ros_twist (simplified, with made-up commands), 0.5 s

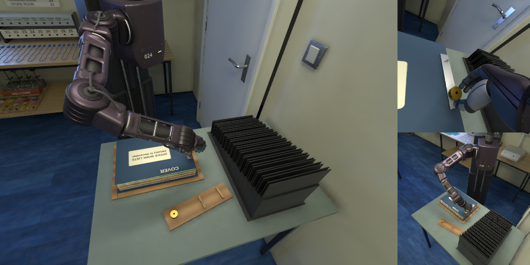R 427 -121 80, 0 0 -100, -12 99 0, 22, tips 12 22 105, 17 56 105, 3 56 105, -11 57 102, -23 59 91. Base. Camera 703 -518 660, -39 61 -70, 81 59 6

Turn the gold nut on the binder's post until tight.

twist: {linear: {x: -0.045, y: -0.034, z: 0.000}, angular: {x: 0.00, y: 0.00, z: 0.00}}
gripper: {position: 0.021}
thumb: {thumb_x: 0.000, thumb_y: 0.000, thumb_z: 0.000}
index: {index_x: 0.000, index_y: 0.000, index_z: 0.000}
middle: {middle_x: 0.000, middle_y: 0.000, middle_z: 0.000}
ring: {ring_x: 0.000, ring_y: 0.000, ring_z: 0.000}
little: {little_x: 0.000, little_y: 0.000, little_z: 0.000}
cmd_vel: {linear: {x: 0.000, y: 0.000}, angular: {z: 0.000}}
